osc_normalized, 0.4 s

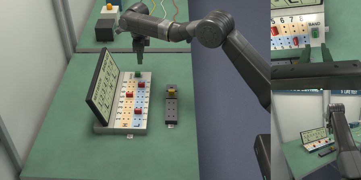R 626 -443 132, 0 0 -100, -5 -100 0, 28. Base. Camera 544 747 947, 7 -77 -64, -100 -4 -7

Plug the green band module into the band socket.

[-0.203, 0.011, 0.263, 0.000, 0.000, 0.000, 0.50, 0.000, 0.000, 0.000]
